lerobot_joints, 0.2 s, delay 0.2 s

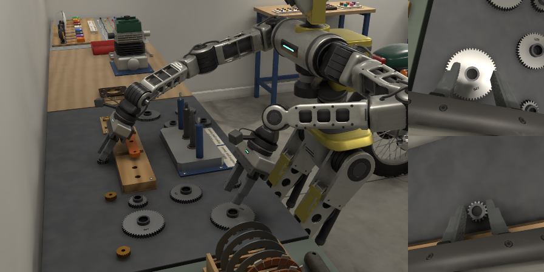R joints 78 -7 -88 30 -123 54 45, 695 -10 30, 57 2 -82, 2 -100 -1, 33. L joints 114 91 -126 126 -118 58 45, 410 373 71, 50 1 -87, 2 -100 0, 51. Torso joints 374. Base. Camera 710 1248 648, -23 -88 -42, -97 26 -1
{"right_j1.pos": 78.0, "right_j2.pos": -6.7, "right_j3.pos": -87.7, "right_j4.pos": 29.6, "right_j5.pos": -123.1, "right_j6.pos": 54.3, "right_j7.pos": 45.3, "right_grip.pos": 30, "left_j1.pos": 113.6, "left_j2.pos": 91.2, "left_j3.pos": -125.5, "left_j4.pos": 126.0, "left_j5.pos": -118.4, "left_j6.pos": 57.6, "left_j7.pos": 44.8, "left_grip.pos": 47, "t1.pos": 373.7, "forward.pos": 0.0, "left.pos": 0.0, "turn_left.pos": 0.0}

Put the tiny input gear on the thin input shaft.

{"right_j1.pos": 77.6, "right_j2.pos": -7.0, "right_j3.pos": -87.7, "right_j4.pos": 28.9, "right_j5.pos": -123.2, "right_j6.pos": 53.8, "right_j7.pos": 45.1, "right_grip.pos": 30, "left_j1.pos": 113.6, "left_j2.pos": 91.2, "left_j3.pos": -125.5, "left_j4.pos": 126.1, "left_j5.pos": -118.4, "left_j6.pos": 57.6, "left_j7.pos": 44.8, "left_grip.pos": 47, "t1.pos": 373.7, "forward.pos": 0.0, "left.pos": 0.0, "turn_left.pos": 0.0}
